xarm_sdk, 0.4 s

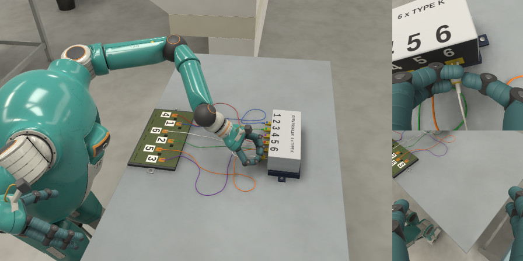R 186 -404 268, 63 43 -64, 54 -84 -3, 126, tips 0 -75 146, 12 74 147, -12 74 147. L 666 2 45, 75 -12 -65, -37 -89 -26, 3, tips 0 13 130, 12 -1 127, -12 -14 132. Base. Camera 508 -937 923, -4 78 -63, 100 1 -5
right.set_servo_cartesian([186.5, -403.6, 267.7, -177.1, -49.9, 30.4])
right.set_gripper_position(850)
right.move_thumb(0.0, -74.9, 145.6)
right.move_index(11.5, 73.6, 146.7)
right.move_middle(-11.5, 73.6, 146.7)
left.set_servo_cartesian([665.8, 1.6, 45.0, -158.0, -45.1, -38.6])
left.set_gripper_position(24)
left.move_thumb(0.0, 13.0, 129.9)
left.move_index(11.5, -1.4, 127.1)
left.move_middle(-11.5, -13.9, 131.9)
base.move(0.0, 0.0, 0.0)

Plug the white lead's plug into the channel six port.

right.set_servo_cartesian([186.6, -403.6, 267.6, -177.0, -49.9, 30.4])
left.set_servo_cartesian([669.7, 0.8, 45.0, -157.9, -45.1, -38.6])
left.set_gripper_position(0)
left.move_thumb(0.0, 3.0, 123.8)
left.move_index(11.5, 0.6, 126.1)
left.move_middle(-11.5, 0.1, 123.9)
base.move(0.0, 0.1, 0.0)
